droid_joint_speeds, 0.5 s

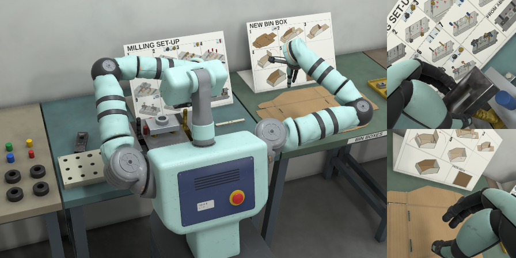R joints 135 125 -89 124 -142 119 -155, 419 -479 203, 0 0 -100, 71 -70 0, 28, tips 13 19 105, 20 59 105, 6 60 105. L joints 140 33 -85 103 117 -102 133, 471 -87 164, 0 1 -100, -100 1 0, 33, tips 12 -16 104, 20 -62 105, 5 -62 105. Torso joints 115. Base. Camera -892 449 1135, 74 -31 -60, -36 -93 4

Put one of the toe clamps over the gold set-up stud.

[0.00, 0.01, 0.00, 0.00, 0.00, 0.00, 0.00, 0.65, 0.000, 0.000, 0.000, 0.000, 0.000, 0.000, 0.000, 0.000, 0.000, -0.02, -0.03, -0.03, 0.03, -0.05, 0.03, 0.04, 0.78, 0.000, 0.000, 0.000, 0.000, 0.000, 0.000, 0.000, 0.000, 0.000, 0.000, 0.000, 0.000, 0.000]
